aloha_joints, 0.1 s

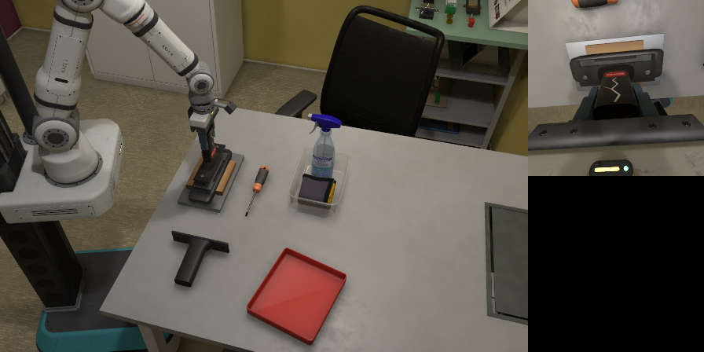R joints -10 19 129 0 32 30, 450 68 180, 1 0 -100, -34 -94 0, 49. Torso joints 508. Base. Camera 551 -1079 1199, 4 69 -72, 100 -7 -1
[-0.175, 0.324, 2.250, -0.003, 0.562, 0.526, 0.45, 0.508, 0.000, 0.000, 0.000]

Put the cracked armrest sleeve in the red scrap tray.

[-0.154, 0.313, 2.239, -0.003, 0.584, 0.513, 0.36, 0.508, 0.000, 0.000, 0.000]
